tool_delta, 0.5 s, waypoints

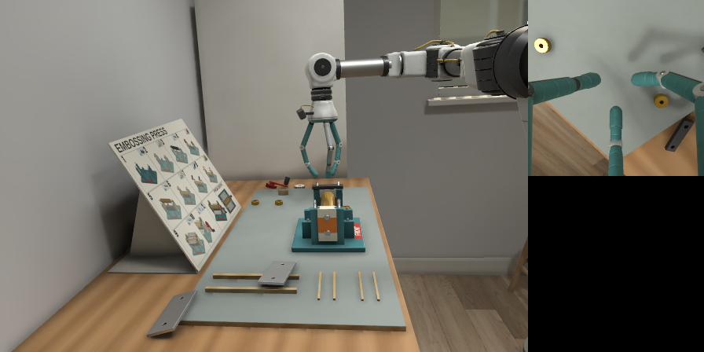R 155 292 1247, 0 100 -9, -15 9 98, 40, tips 0 -26 200, 23 13 200, -23 13 200. Base. Camera 379, -1 23 97, 100 6 0

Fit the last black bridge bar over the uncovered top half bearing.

R458658532502502474499t500500500i500500500m500500500 B500500500
